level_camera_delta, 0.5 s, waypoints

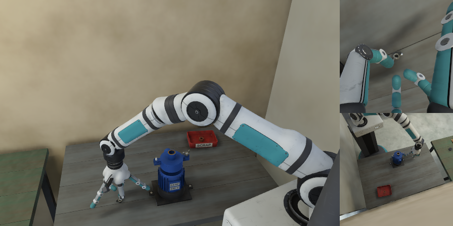R -200 836 759, 0 100 0, -40 0 91, 27, tips 0 -21 133, 110 -35 132, 13 18 133, -12 18 133, -111 -36 131. Base. Camera 890, 0 52 86, 100 -1 0

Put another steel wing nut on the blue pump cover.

R500556500500489501490t500506500i504499496m497496500r503495500l498499498 B500500500
